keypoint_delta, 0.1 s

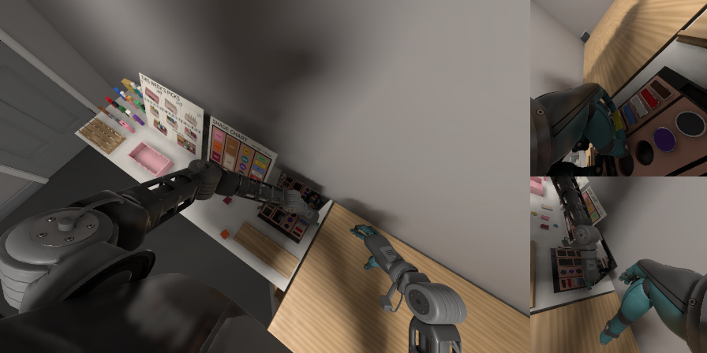R 317 633 -10, -1 100 1, -18 -1 98, 96, tips 15 -12 123, 21 106 124, 4 106 125, -13 107 122. L 205 889 130, 10 98 18, -84 -2 55, 23, tips 16 -21 106, 17 -73 107, 6 -45 63, -10 -43 56. Base. Head 35 69. Camera 897, 0 93 36, 100 0 0

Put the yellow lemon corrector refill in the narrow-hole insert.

R500500500t500500500i500500500r500500500 L498502501513501485487499501t500494498i501507498m500500500r500500500 B500500500
